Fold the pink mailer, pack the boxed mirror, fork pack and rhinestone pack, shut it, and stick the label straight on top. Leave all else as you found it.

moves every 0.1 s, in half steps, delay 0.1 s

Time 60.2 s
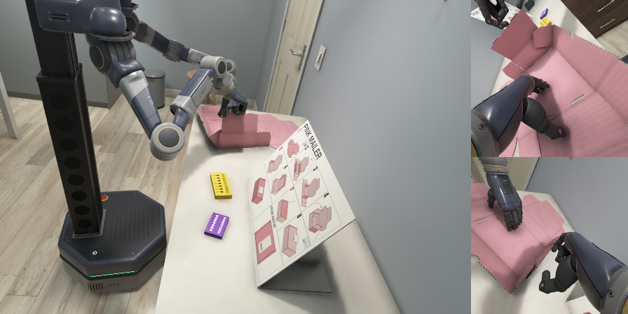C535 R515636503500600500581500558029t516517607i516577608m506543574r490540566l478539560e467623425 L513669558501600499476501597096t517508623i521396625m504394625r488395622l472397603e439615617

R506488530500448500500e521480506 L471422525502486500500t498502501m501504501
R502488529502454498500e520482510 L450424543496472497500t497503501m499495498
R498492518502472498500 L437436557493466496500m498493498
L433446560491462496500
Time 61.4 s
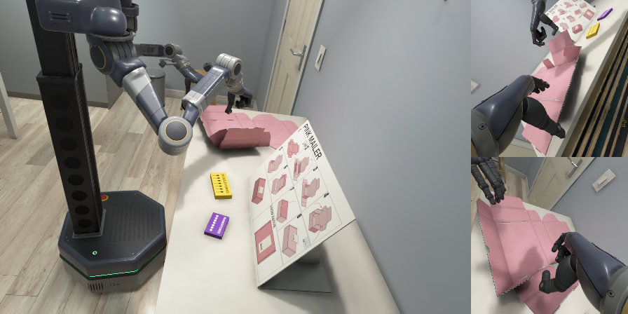C535 R517634510500600500554500584029t516517607i516577608m506543574r490540566l478539560e472618426 L474650565529594482421534552096t515510624i521396625m504396625r487395622l472397603e370626620

hold
hold
hold
hold
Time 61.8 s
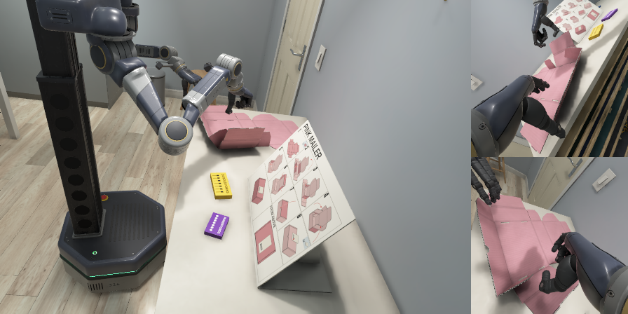C535 R517634510500600500554500584029t516517607i516577608m506543574r490540566l478539560e472618427 L473651565529594482421534551096t515510624i521396625m504396625r487395622l472397603e369626619

hold
R495498497 L496500499
hold
hold
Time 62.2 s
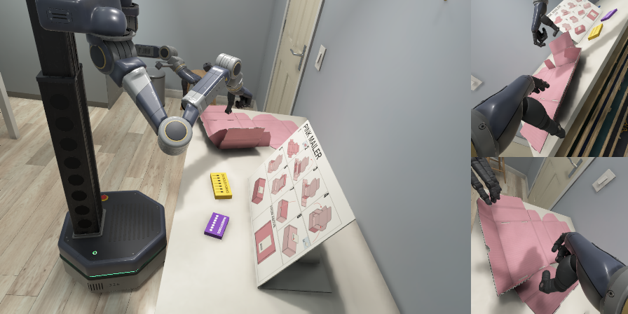C535 R517634510500600500555500584029t516517607i516577608m506543574r490540566l478539560e472618426 L473651565529594482421534551096t515510624i521396625m504396625r487395622l472397603e369626619

L498500498
Lm500502500
Lt500501500i498499500m500519498r500510501l500502501
L498500500i496499499m501543485r500541493l501520506
Lt500502499i495499499m502553462r502559470l506553496
Lm502539458r503550448l508561468
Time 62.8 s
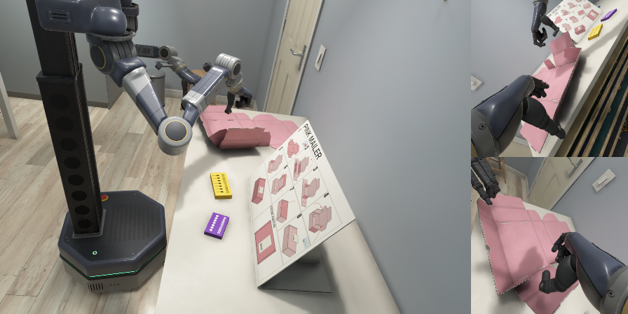C535 R517634510500600500555500584029t516517607i516577608m506543574r490540566l478539560e472618426 L473651564529594482421534551083t515511623i518398625m504428617r487423620l472410608e369626619

Lm502517469r503524454l506541455
Ll502512463
Lm500502493l500500485
Lm500501495r500500498l501500496
